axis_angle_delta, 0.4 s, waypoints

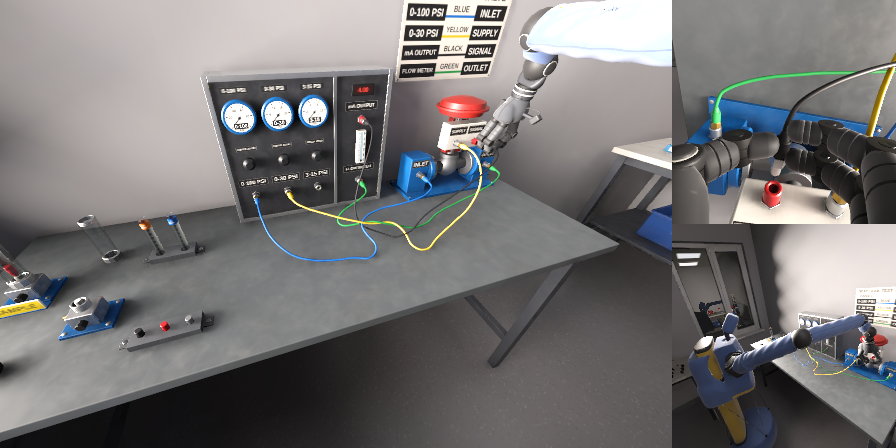R 990 -594 202, 20 6 -98, -37 93 -2, 5, tips 0 -16 160, 15 12 160, -15 12 162. Base. Head -3 36. Camera 144 -11 523, 80 -4 -59, -5 -100 0

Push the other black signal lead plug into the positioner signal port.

position: 1.0 0.4 0.2; rotation: 0.06 0.02 1.00 1.1; gripper: 0.0; thumb: 0.0 1.8 -1.1; index: 0.0 -1.2 -0.7; middle: 0.0 -1.6 -0.9
base: 0.0 0.0 0.0
head: 0.1 0.0
